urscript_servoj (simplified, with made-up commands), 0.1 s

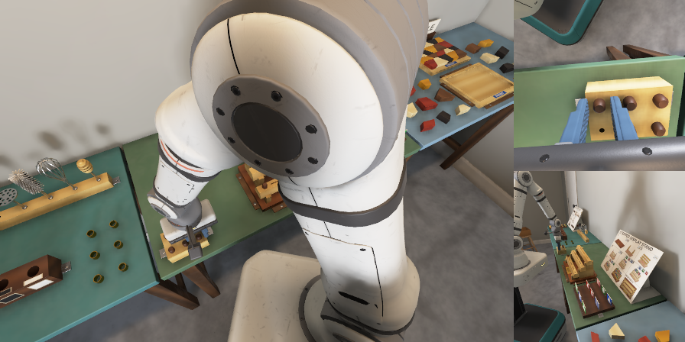R joints -72 19 135 0 27 34, 174 347 55, 0 0 -100, -61 79 0, 26. Torso joints 435. Camera -7 163 673, 54 10 -83, 18 -98 0
servoj([-1.2519, 0.3279, 2.3475, 0.0032, 0.4633, 0.5876])
rq_move(196)
set_torso([0.435])

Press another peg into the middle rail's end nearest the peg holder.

servoj([-1.2518, 0.3281, 2.3490, 0.0062, 0.4602, 0.5847])
